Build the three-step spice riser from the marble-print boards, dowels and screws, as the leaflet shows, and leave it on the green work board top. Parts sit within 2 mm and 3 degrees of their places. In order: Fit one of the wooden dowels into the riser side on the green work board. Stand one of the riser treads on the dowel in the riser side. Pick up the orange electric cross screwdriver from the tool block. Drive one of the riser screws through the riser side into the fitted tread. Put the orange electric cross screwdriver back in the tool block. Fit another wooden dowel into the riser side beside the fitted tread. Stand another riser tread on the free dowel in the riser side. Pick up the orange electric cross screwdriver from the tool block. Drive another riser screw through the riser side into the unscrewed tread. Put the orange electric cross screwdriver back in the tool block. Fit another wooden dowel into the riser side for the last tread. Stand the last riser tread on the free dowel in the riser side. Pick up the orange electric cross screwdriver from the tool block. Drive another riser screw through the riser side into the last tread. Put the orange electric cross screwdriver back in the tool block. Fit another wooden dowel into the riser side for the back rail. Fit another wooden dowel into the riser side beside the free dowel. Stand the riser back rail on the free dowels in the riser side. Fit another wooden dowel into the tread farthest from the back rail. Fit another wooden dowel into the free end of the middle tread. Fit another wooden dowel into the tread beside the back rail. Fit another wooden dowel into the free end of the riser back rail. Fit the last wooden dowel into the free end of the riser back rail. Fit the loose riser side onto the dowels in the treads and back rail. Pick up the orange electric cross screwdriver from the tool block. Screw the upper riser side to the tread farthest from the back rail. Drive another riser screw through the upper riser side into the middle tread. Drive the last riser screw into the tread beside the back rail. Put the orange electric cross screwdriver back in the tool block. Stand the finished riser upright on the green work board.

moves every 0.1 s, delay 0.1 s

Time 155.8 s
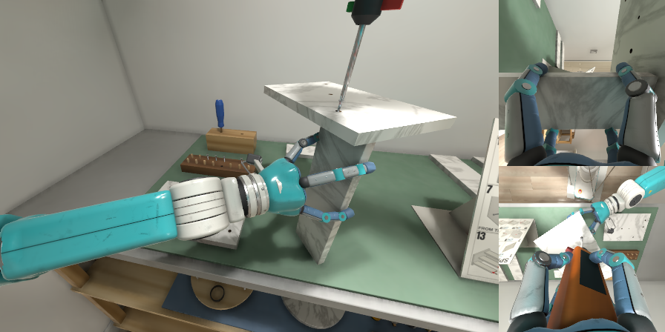C535 R532484316500600501445499584036t500475622i524500622m500525621r474500622e583444265 L535547310595500532477430568116t500569623i568500622m500439626r440500626e415545273 E522535

Li453516499m494546496r569513481
Li453516499m494546496r569513481
Li453516499m494546496r569513481
Li453516499m494546496r569513481
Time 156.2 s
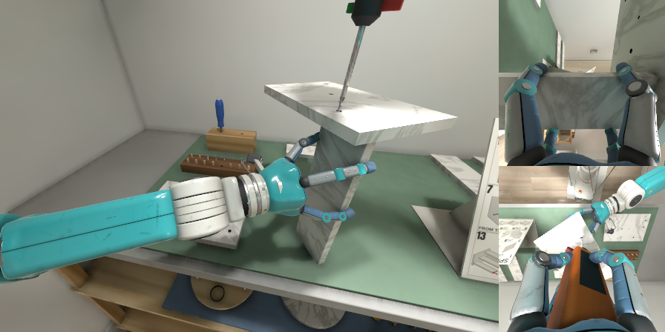C535 R532484316500600501445499583036t500475622i524500622m500525621r474500622e583444265 L535547310595500531477430568116t500569623i568500622m500439626r440500626e415544273 E522535

R501516500 Li453516499m494546496r569513481
Li453516499m494546496r569513481
Li453516499m494546496r569513481
R502515501 Li453516499m494546496r569513481
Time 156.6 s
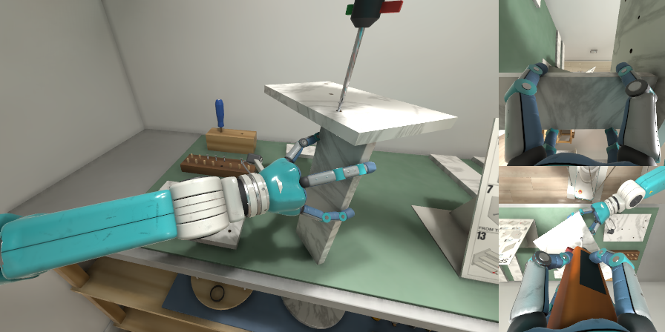C535 R532484316500600501445499583036t500475622i524500622m500525621r474500622e583444265 L535547310595500531478430568116t500569623i568500622m500439626r440500626e415544273 E522535

Li453516499m494546496r569513481
R502515500 Li453516499m494546496r569513481
R502515500 Li453516499m494546496r569513481
R502516500 Li453516499m494546496r569513481
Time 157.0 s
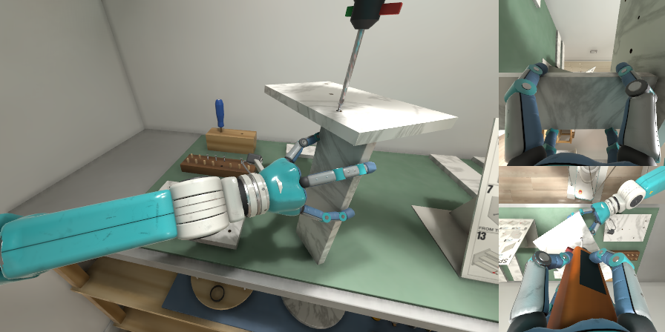C535 R532485316500600501445499583037t500475622i524500622m500525621r474500622e583444265 L535547310595500531478430568116t500569623i568500622m500439626r440500626e415544273 E522535

Li453516499m494546496r569513481
R502516501 Li453516499m494546496r569513481
R502516501 Li453516499m494546496r569513481
R502517500 Li453516499m494546496r569513481
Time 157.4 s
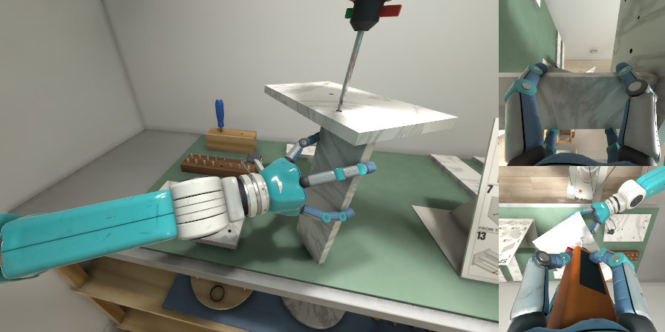C535 R532485316500600501445499583037t500475622i524500622m500525621r474500622e583444265 L535547310595500531478430568116t500569623i568500622m500439626r440500626e415544273 E522535

Li453516499m494546496r569513481
Li453516499m494546496r569513481
R502516501 Li453516499m494546496r568513481
R502517501 Li453516499m494546496r569513481
